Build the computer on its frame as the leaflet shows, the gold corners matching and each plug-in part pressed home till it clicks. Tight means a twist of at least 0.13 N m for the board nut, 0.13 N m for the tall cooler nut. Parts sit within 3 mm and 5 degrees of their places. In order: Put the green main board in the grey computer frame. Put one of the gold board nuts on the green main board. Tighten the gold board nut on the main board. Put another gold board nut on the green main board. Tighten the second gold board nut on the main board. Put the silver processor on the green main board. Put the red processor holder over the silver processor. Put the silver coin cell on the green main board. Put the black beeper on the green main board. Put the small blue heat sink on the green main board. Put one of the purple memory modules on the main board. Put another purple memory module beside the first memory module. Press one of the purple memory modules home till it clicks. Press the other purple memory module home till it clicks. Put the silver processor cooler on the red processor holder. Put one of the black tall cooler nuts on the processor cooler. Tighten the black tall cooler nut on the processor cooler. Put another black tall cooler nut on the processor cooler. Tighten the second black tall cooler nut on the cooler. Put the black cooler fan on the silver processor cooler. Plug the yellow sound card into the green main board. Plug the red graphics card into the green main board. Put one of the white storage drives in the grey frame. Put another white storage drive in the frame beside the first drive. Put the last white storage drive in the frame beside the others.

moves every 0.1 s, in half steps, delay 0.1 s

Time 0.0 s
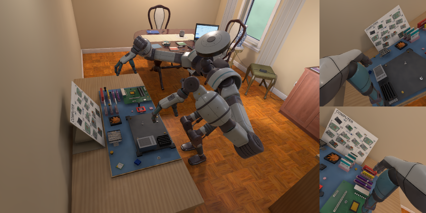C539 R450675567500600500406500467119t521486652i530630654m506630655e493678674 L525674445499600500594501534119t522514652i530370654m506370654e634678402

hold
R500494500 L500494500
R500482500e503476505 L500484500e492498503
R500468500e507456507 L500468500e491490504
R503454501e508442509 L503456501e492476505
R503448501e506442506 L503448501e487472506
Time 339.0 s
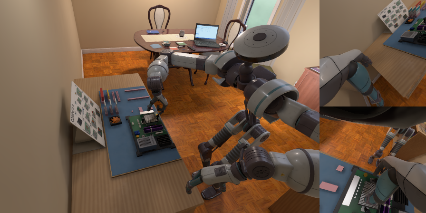C539 R508707493463593494591538515050t522509654i522606655m509555592e528648595 L565676341500600499600500500119t522514652i530370654m506370654e702611318

R490510470
R503502479
R508498483
R508500478
R503500475i496497500
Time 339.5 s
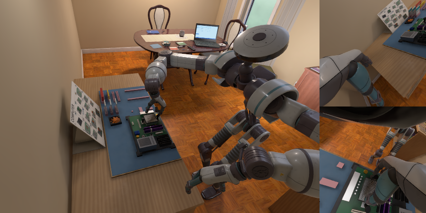C539 R508708489463593495591537517053t522509654i524610655m509555592e525650591 L565676341500600499600500499119t522514652i530370654m506370654e702611318

R495502474i496495500
R489500479i497492500
R488500482i499490500
R499494479i500489500
R513490480i501489500
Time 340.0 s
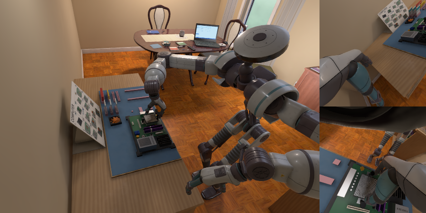C539 R507708483463593494592537515050t522509653i520605654m509555592e523651586 L565677341500600499600500500119t522514652i530370654m506370654e702611318

R534490509i501497500
R543492544i501503500e525486550
R511498565
R470502557i501504501
R456510521
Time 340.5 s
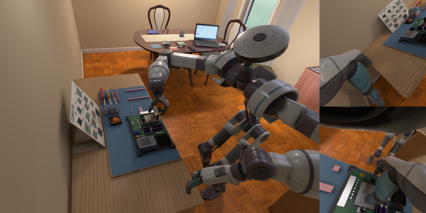C539 R510706493463593494591538515050t522509654i521605655m509555592e528649595 L565676341500600499600500500119t522514652i530370654m506370654e702611318

R469512485i500501500
R489510472
R505502478
R510500482
R508502478
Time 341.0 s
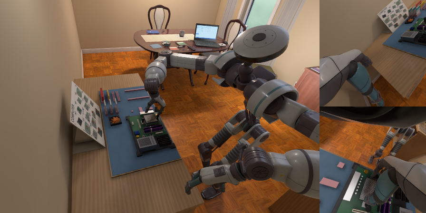C539 R508708490463593495591537516052t522509654i524609655m509555592e526650591 L565676341500600499600500499119t522514652i530370654m506370654e702611318

R501502476i496496500
R496500476i496494500
R490500480i497491500
R487500484i499490501
R489500490i501489501
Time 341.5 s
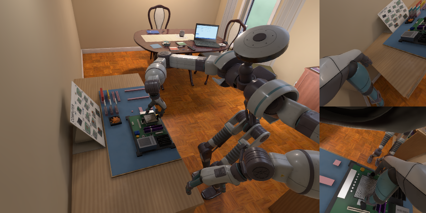C539 R507708484464593494592537516053t522509653i519611654m509555592e523651587 L565677340500600499600500500119t522514652i530370654m506370654e702611318

Ri501489501
Ri501490500
hold
Ri501493500
R500498500i501494500
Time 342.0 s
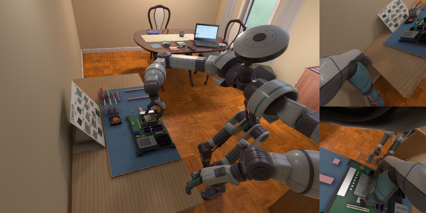C539 R507708484463593494592537515050t522509653i520604655m509555592e523651587 L565677341500600499600500500119t522514652i530370654m506370654e702611318

R509494487i502495500
R521490491e495490496
R539490520500498500500i501502500
R535494551i500505500
R498500563i500506500
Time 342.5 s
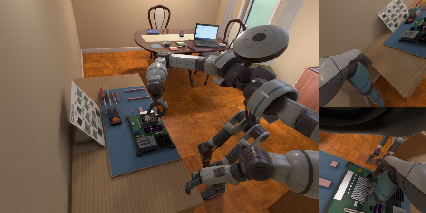C539 R513706487463593494591538515048t522509654i522602655m509555592e525649591 L564677340500600499600500499119t522514652i530370654m506370654e702611318

R462504548
R459510510i500502500
R476514477
R496508472
R506502480
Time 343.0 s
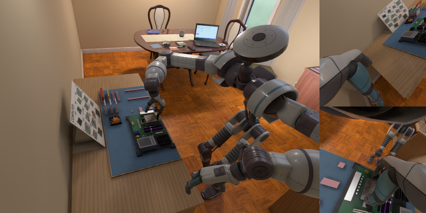C539 R506708490464593494592537516051t522510654i525607655m509555592e526650592 L564677341500600499600500500119t522514652i530370654m506370654e702611318

R509500480
R505502478
R501502476i496496500
R494502476i496492500
R489500479i497490501
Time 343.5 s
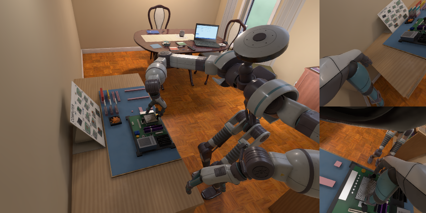C539 R508708486464593494592537517054t522509653i521613654m509555592e524651588 L565677341500600499600500500119t522514652i530370654m506370654e702611318

R491498482i499489501
R503494479i500489501e489494483
R518490488i500492500
R539490520i501501500
R535494551i501505500
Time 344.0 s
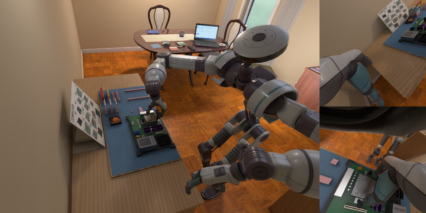C539 R511707484463593494591537516048t522509653i520601655m509555592e523650587 L564677340500600499600500500119t522514652i530370654m506370654e702611318

R496498564
R462504548
R459512510
R476514477
R496508472
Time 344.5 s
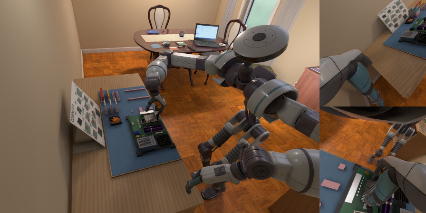C539 R506708491464593494592537516051t522509654i522607655m509555592e527650593 L565676341500600499600500500119t522514652i530370654m506370654e702611318

R508502478
R509502480i497498499
R505500478e491496487
R498500475i496495500
R494500476i496492500
